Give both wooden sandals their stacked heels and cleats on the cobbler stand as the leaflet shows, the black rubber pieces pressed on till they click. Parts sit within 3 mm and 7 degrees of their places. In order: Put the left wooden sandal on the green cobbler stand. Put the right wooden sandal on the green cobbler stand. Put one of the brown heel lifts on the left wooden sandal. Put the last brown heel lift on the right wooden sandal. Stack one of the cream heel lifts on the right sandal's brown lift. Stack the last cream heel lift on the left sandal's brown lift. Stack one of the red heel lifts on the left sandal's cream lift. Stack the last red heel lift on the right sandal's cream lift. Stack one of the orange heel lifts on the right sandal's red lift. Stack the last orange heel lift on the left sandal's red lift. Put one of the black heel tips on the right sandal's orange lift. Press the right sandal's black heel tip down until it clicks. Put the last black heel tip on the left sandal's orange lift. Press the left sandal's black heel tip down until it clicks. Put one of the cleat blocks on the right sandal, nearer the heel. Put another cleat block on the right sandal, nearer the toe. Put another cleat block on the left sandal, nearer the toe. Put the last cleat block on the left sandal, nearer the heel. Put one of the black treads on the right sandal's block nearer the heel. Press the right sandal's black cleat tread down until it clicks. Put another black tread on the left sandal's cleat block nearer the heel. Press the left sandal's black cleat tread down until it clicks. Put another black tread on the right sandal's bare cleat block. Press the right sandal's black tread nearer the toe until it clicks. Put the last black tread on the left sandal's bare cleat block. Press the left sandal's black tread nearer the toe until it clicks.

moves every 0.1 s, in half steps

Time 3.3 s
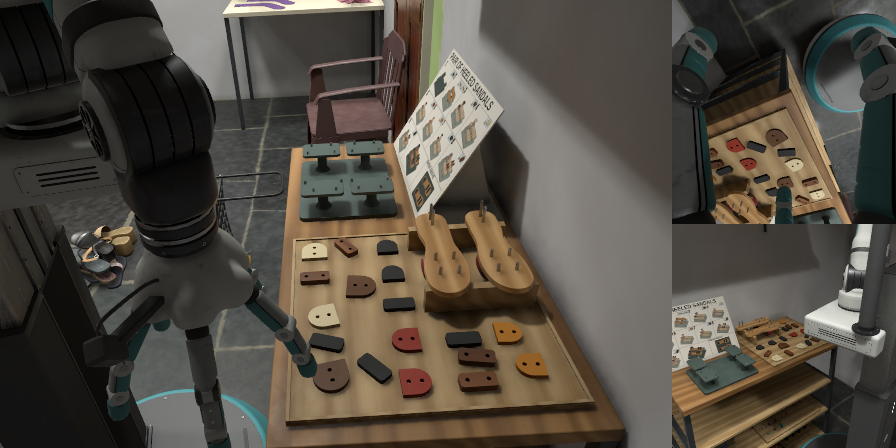C534 R466593334500600500477500597158t500410647i585472647m553573647r447573647l415472647e421459391

R499500502
hold
hold
Ri505498498l495498498
Ri514496493l486496493
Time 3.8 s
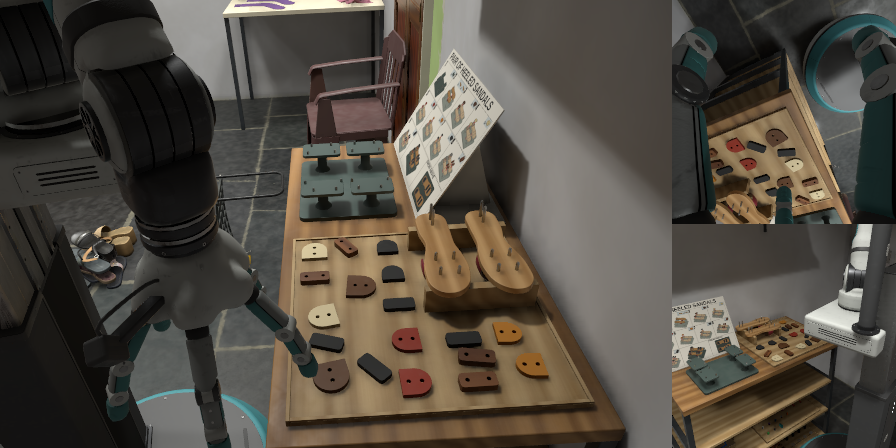C534 R466593334500600500477500597158t500410647i586472646m553573647r447573647l414472646e421459391

Ri518494490l482494490
Ri520494486l480494486
Ri515495489l485495489
Ri510497492l490497492
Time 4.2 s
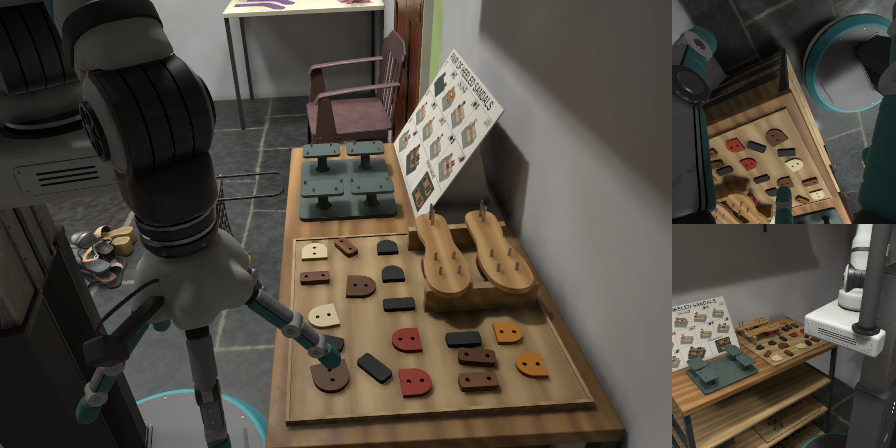C534 R466593334500600500477500597158t500410647i610464632m553573647r447573647l390464632e421459391

hold
hold
R509492512500504500500t500502500m499498500r501498500
R524486526500510500500t500505500m497496500r503496500
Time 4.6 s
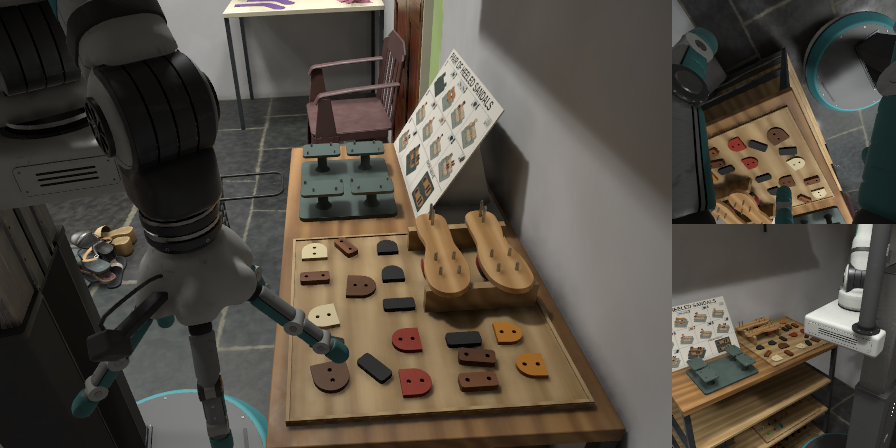C534 R467593336500600500479500598158t500411647i613463629m552571647r448571647l387463629e421459392

R546486548500520500500t500508500m495493500r505493500
R563490566500530500500t500510500m494492500r506492500
R580496580500536500500t500510500m494492500r506492500
R588500587500538500500t500508500m494492500r506492500
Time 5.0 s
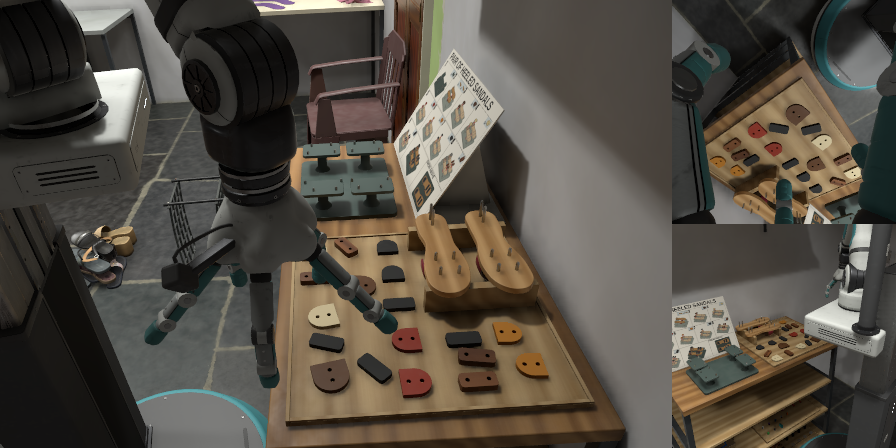C534 R479591348500600500498500600139t500422647i613464629m546563647r454563647l387463629e425458397

R588506590501540498500t500506500m494491500r506491500
R588508590501540498500t500505500m494491500r506491500
R588510590501540498500t500506500m494491500r506491500
R589512588501540498500t500507500m493491500r507491500
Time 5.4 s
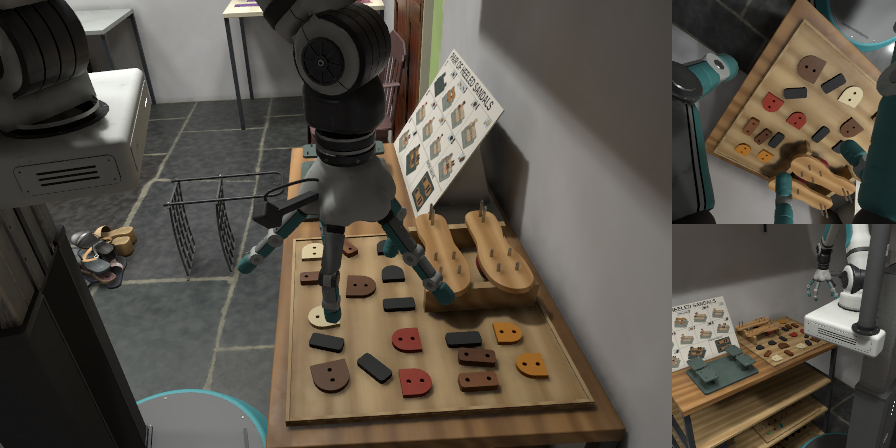C534 R502593369500600499531501595114t500431647i613464629m538551647r463551647l387464629e434460402

R589516588501540498500t500508500m493491500r507491500
R588518590501540498500t500508500m497497500r503497500
R587518589501540498500t500508500m497497500r503497500
R588520587501540498500t500508500m498497500r502497500
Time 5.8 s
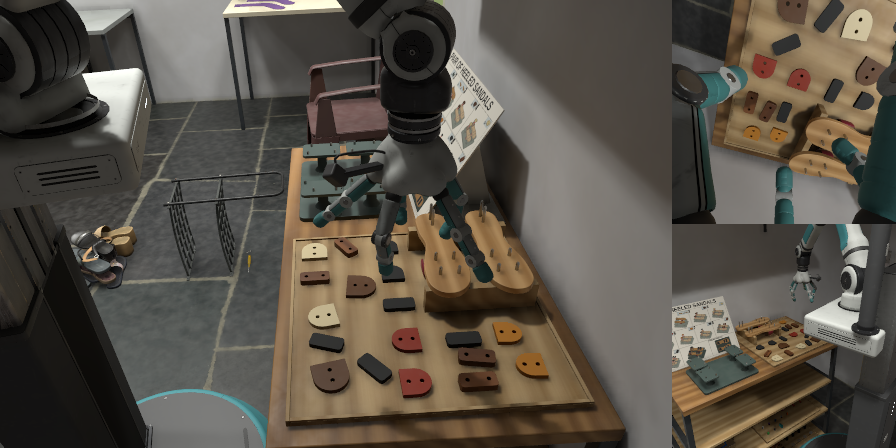C534 R521597388499600499558501582097t500441647i613464629m532545647r468545647l387464629e446466408

R586524586501540498500t500497500m499498500r501498500
R586526586501540498500t500505499i499500501m495493499r505493499l501500501
R586530586501540498500t500502500i500499500m500499500r500499500l500499500
R584534585501538498500t500505500i500500499l500500499
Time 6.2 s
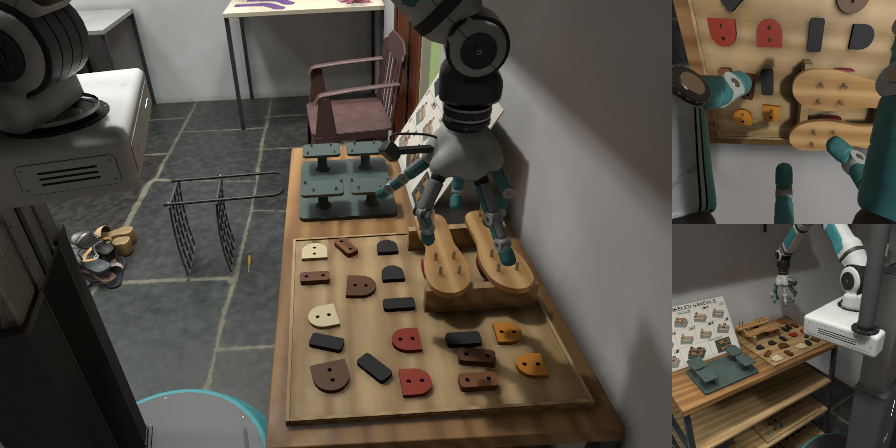C534 R541604406499600499579501561088t500445647i612463630m530541647r470541647l388463630e460476415

R583538584501538498500t500502500
R584542582501538498500
R580552580501536498500i504499496l496499496
R576562576501534498500i504499496l496499496
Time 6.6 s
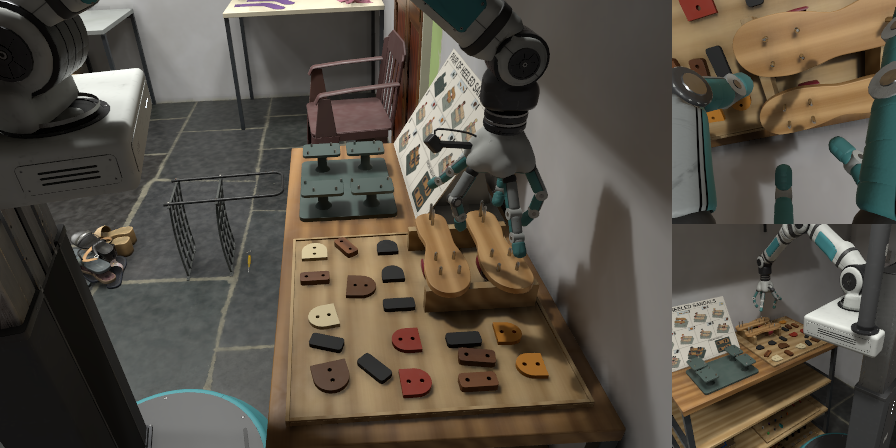C534 R559614424499600499593501537090t500447647i610464632m531542647r469542647l390464632e473492422

R563570563501530498500
R547574547502522497500
R527562525502514497500
R511544509
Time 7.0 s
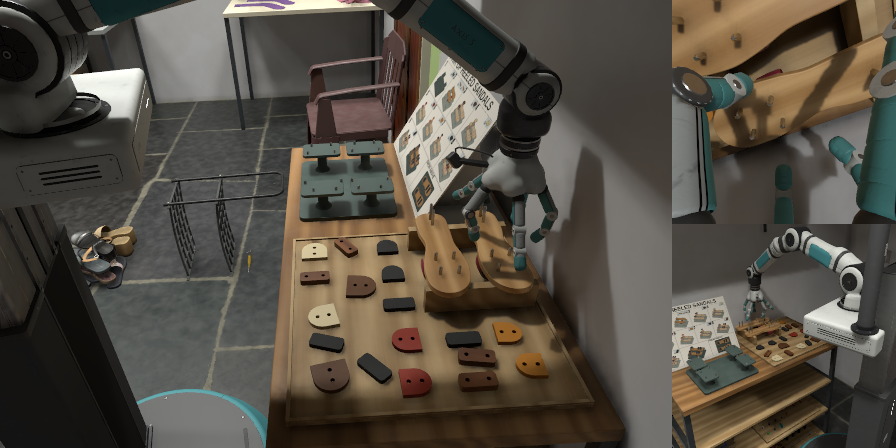C534 R568628433499600500597501523090t500447647i610465632m531542647r469542647l390465632e481511427

R503522499
hold
hold
R498498499
R498500499
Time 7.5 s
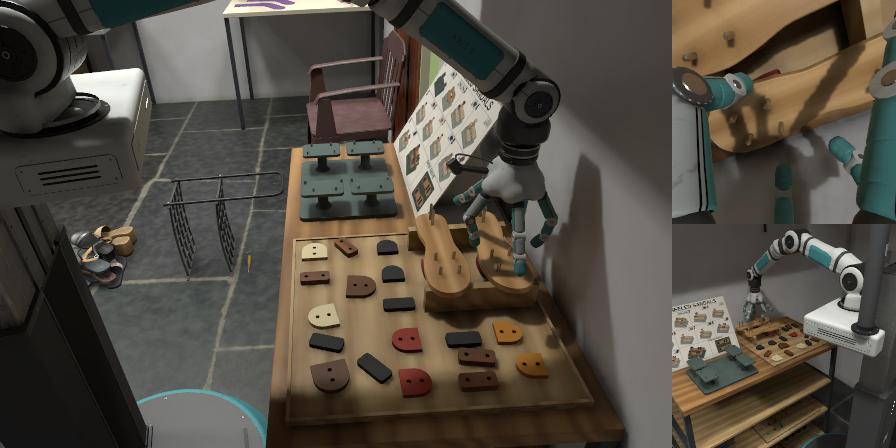C534 R568630433500600500597500524090t500447647i610465632m531542647r469542647l390465632e482513428

R497512501
R496526502
R496536502
R497540501498502499500t500502500i503499497m498499500r502499500l497499497
